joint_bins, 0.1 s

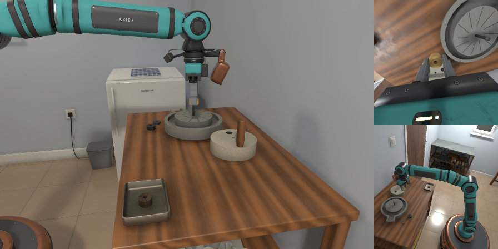R joints 6 17 77 0 85 20, 833 -77 964, 0 -1 -100, 43 90 -1, 30. Camera 537 -803 1185, 32 87 -37, 94 -35 -1

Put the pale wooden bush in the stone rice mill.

122 131 123 128 130 134 47
